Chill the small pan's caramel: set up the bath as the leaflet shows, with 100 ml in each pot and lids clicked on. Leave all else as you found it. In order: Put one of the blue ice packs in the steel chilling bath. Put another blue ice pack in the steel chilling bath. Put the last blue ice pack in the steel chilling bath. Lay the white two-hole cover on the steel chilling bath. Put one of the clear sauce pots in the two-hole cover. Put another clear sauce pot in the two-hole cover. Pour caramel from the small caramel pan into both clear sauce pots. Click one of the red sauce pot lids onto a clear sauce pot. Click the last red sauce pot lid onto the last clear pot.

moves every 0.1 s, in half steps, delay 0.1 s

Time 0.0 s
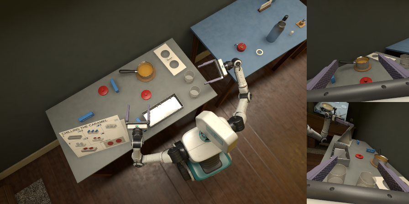C571 R563861423405516473470487595128e652900392 L449839360499510599600500501128e443904270

hold
E510507
E536523
E569544
E596562
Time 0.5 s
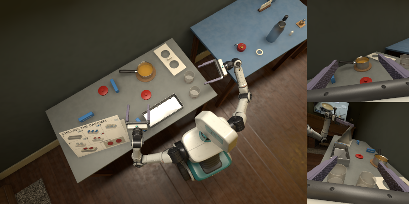C571 R563861423405516473470487595128e652900392 L449839360499510599600500501128e443904270

E606568
E594561
E564541
hold
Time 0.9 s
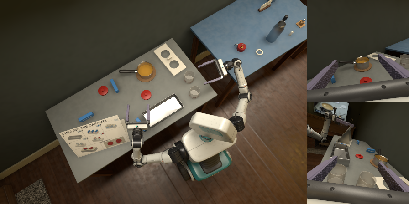C571 R563861423405516473470487595128e652900392 L449839360499510599600500501128e443904270

hold
hold
hold
hold
hold
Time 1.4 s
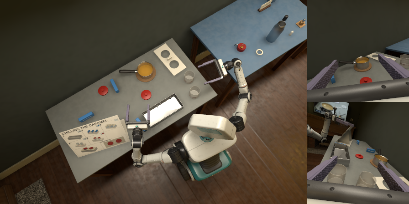C571 R563861423405516473470487595128e652900392 L449839360499510599600500501128e443904270

hold
R500496500 L500496500
R500486500e500486500 L500486500e500486500
R500474500e500472500 L500474500e502474499
R500464500e500462500 L500464500e502464499
R500456500e501458502 L500456500e498454501
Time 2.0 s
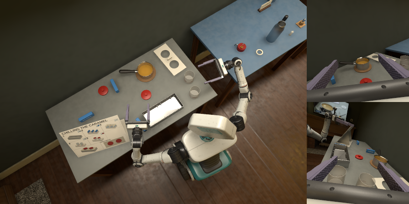C571 R563858423405516473470487595128e652897392 L448836360499510599600500501128e443901270

R500448500e499454504 L500448500e494448500
R500454500e499456503 L500454500e496452499
R500460500e500460500 L500460500e500460500
R500460500e500460500 L500460500e502462499
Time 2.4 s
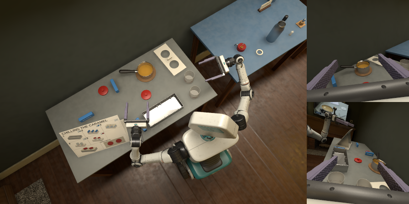C571 R563847423405516472470487595128e652887392 L449826360499510599600500501128e442890270

R500458500e500460500 L500458500e500460500
R500462500e500462500 L500462500e500462500
R500464500e501464497 L500464500e502464499
R500460500e500460500 L500458500e500460500
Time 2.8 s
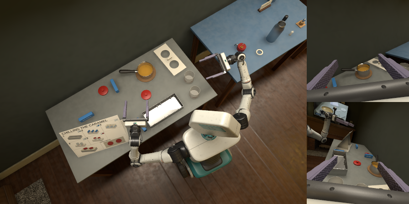C571 R563839423405516473470487595128e652879392 L449817360499510599600500501128e442881270

R500460500e500460500 L500460500e501460502
R500462500e500460500 L500462500e500462500
R500462500e500460500 L500462500e502462499
R500458500e500458500 L500458500e500460500
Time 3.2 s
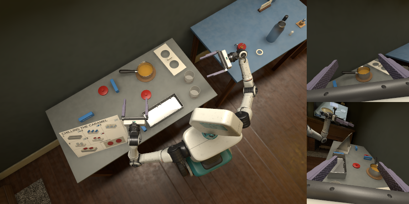C571 R563830423405516473470487595128e652870392 L449808360499510599600500501128e442873270

R500460500e500460500 L500460500e500460500
R500460500e500460500 L500462500e500460500
R500462500e500462500 L500462500e500462500
R500464500e501464497 L500464500e503466501
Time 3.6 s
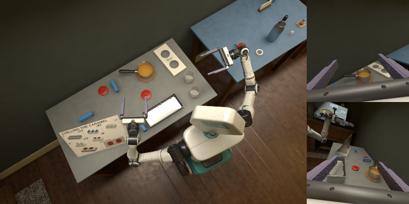C571 R563821423405516473470487595128e652861392 L449800360499510599600500501128e442864270

R500472500e502468495 L500472500e507474502
R500484500e502478495 L500484500e507486502
hold
hold
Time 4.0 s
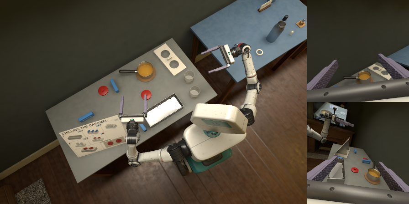C571 R563815423405516473470487595128e652854392 L449794360499510599600500501128e443858270

hold
hold
hold
R510510499498510488464
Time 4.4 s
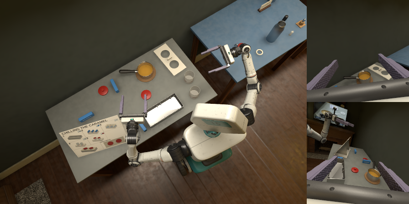C571 R563815423405516473470487595128e652854392 L449794360499510599600500501128e443858270

R521522499497518478460
R527528499497522473460
R527528499497522472460
R527528497497522472462
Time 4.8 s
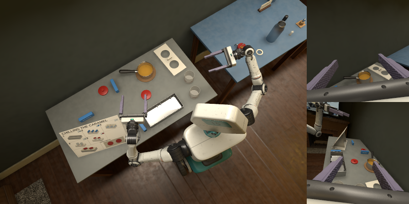C571 R567820423406531485482493598083e660851388 L449794360499510599600500501128e443858270

R527526497495522472500
R529526498495522472500
R529528498497522472500
R529528498497522473500
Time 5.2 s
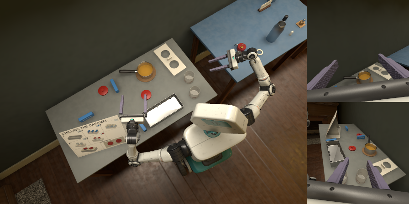C571 R573826423413550499498498600056e669844384 L449794360499510599600500501128e443858270

R530526496497522473500
R530526496495522472500
R528524497495520474500
R518516498499512484500
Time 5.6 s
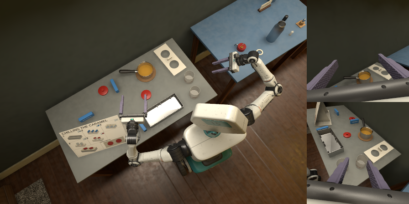C571 R580832422426567511515500599056e676836381 L449794360499510599600500501128e443858270

hold
hold
hold
B500500495
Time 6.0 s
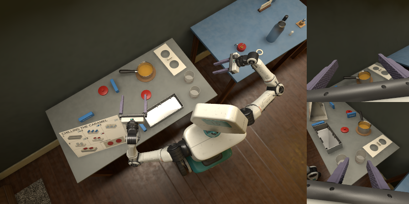C571 R581833422430570513518499598056e677833380 L449794360499510599600500501128e443858270

B500500481
B500500463
R503500501 L503500503 B500500450
R504500500 B500500444
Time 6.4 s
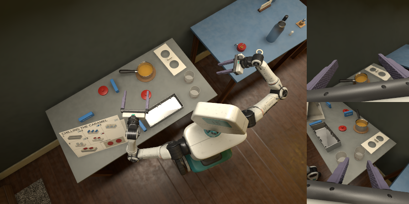C571 R591833420431570518525499597056e681833374 L454794369507510599600500493128e442858277

B500500448
B500500460
R498500501 B500500478
L497500499
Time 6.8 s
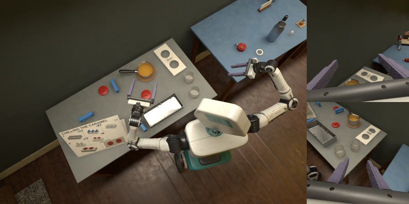C571 R609833416434570528538500592056e693833356 L466794385521510597598500479128e441858297

R496500500 L496500498
hold
hold
hold
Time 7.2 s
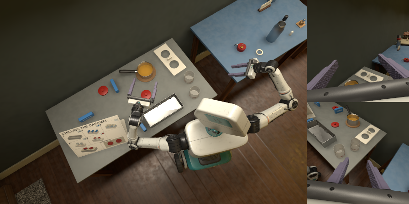C571 R609833416434570528539499592056e693833355 L466794385521510597598500479128e441858298

L470532516492490498480
L440564532483482496460
L430578538481480495500
L431578537480478494460
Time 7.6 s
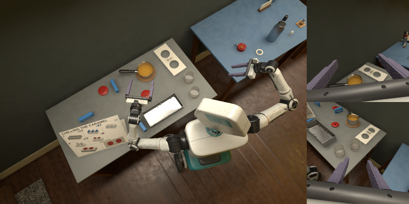C571 R609833416434570528539500592056e693833355 L458802389513517598599497487128e442860297

L430578536480478494500
L430578536481478495460
L430576536481476495466
L432576535481476495500
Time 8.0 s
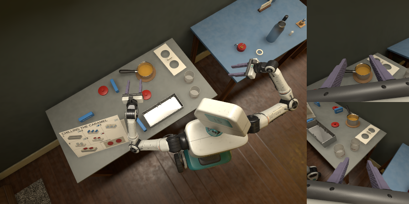C571 R609833416434570528539499592056e693833355 L443819397499531595600492504061e443862294

L431576533481478495500
L431576533481478495500
L431574533481478495500e496492517
L432576535481478495500e497492525
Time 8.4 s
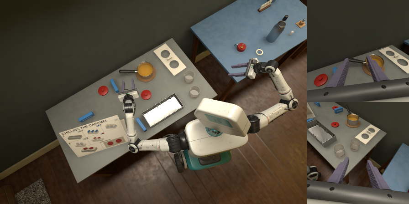C571 R609833416434570528539499592056e693833355 L428836405485545588597490522056e442861293

L434576534481478495500e497492530
L433574532481478495500e499492536
L433574532481478495500
L435574533481478495500
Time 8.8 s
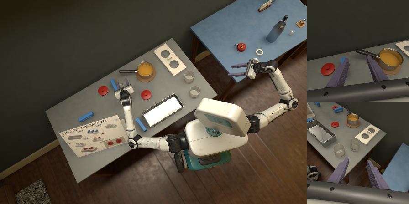C571 R609833416434570528539499592056e693834355 L413853412473558577592491539056e441859300

L435574533481478495500
L435574533482478494500
L435574533482478494500
L435574533481478495500
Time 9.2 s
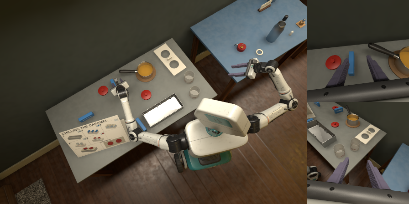C571 R609833416434570528539499592056e693834355 L398870419465570562584494554056e443857312

L438572533481478495500e517462577
L443566533483480496500e513448572
L462540519490486499500e509462546
L487512506
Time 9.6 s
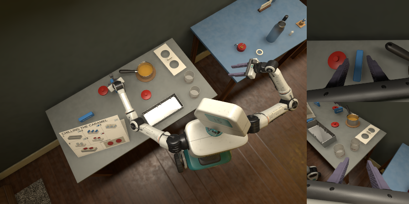C571 R609833416434570528539499592056e693833355 L385885425459579546574500567056e446849328

hold
L501498502
L499502503
L501516502
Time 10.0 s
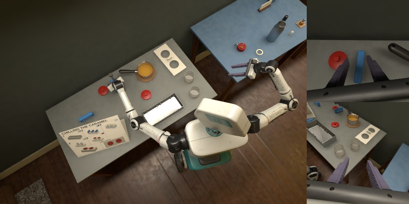C571 R609833416434570528539499592056e693833355 L384885425458579545574500568056e447847330

L501530502502502499500e495502491
L501540502e494502490
L500538500502502499460e500510496
L503530501e503512501
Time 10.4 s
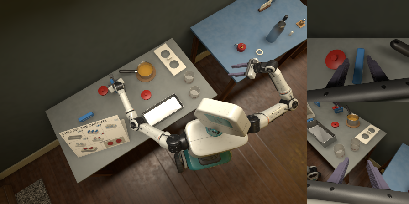C571 R609833416434570528539500592056e693833355 L384892426459579546574500567056e446848328

L501516502e501504502
hold
L500502500
hold
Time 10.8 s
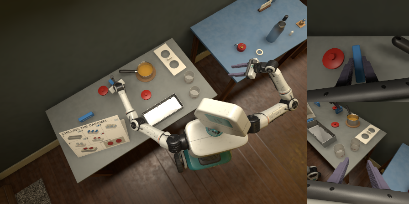C571 R609833416434570528539500592056e693833355 L385895426459579547575499567027e447849328

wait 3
L511462498
L524426497500502500500
L549418496500508500500
L571436494500512500500
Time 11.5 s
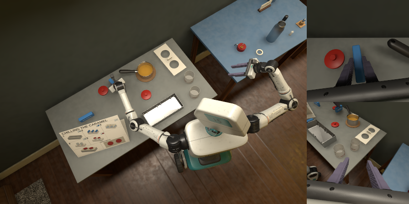C571 R609833416434570528539500592056e693833355 L387888426459579547575499566027e445848327

L587450493500516500500
L596452493500518500500
L600454490500516500500
L602456491500516500500
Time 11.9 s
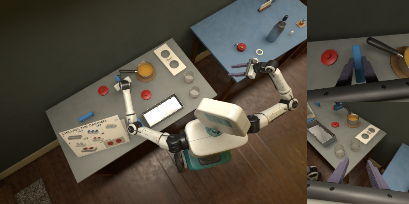C571 R609833416434570528539500592056e693833355 L405876424464579551582500558027e442848321

L602462491499518498500e501508494
L604466490499518498500
L607470491502518499500
L608474492502518499500
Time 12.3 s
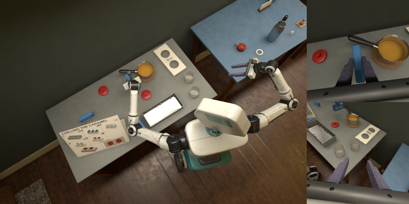C571 R609833416434570528539500592056e693833355 L427867422471579554588500547027e442849319

L610480491500518500500
L611486490500518500500
L611492490500518500500
L610494491499518498500
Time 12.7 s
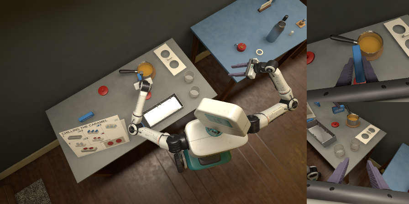C571 R609833416434570528539500592056e693833355 L451863420478578558594500535027e444851321

L610500491499518498500
L609506490502518499500
L609512490502518499500e516506523
L609518490500518500500e518502526
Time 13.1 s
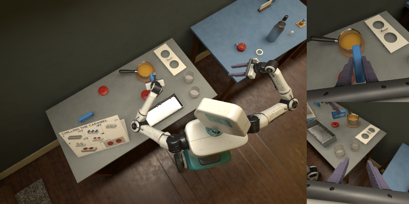C571 R609833416434570528539500592056e693833355 L474863418486578561597500523027e448853327

L607522491500518500500
L606524489499518498500e527508528
L606526489499518498500e523500530
L600522490500516500500
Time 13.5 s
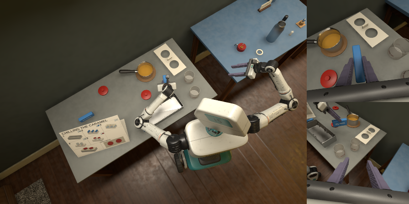C571 R609833416434570528539500592056e693833355 L498868416494579562600500510027e453855333

L561514493500510500500
L521504496
hold
hold
